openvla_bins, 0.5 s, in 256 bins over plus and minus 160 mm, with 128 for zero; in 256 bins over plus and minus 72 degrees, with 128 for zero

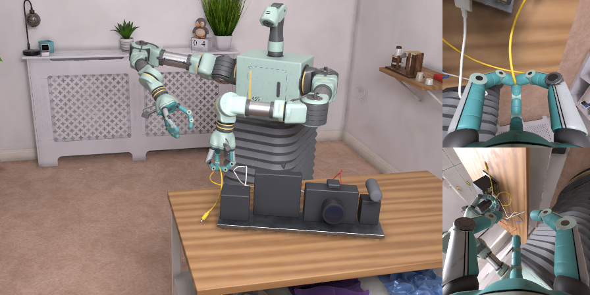R -150 -67 1985, 50 83 -25, 38 5 92, 56, tips 0 -36 147, 32 18 146, -31 18 147. L -13 79 1846, -15 92 36, -76 12 -64, 0, tips 0 6 133, 6 -5 133, -7 -4 135. Base. Camera 854, 2 -93 -36

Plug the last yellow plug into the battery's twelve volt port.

130 130 126 128 128 128 100 128 128 128 128 128 128 128 128 128 139 72 122 114 164 169 27 128 128 128 128 128 128 128 128 128 128 128 128
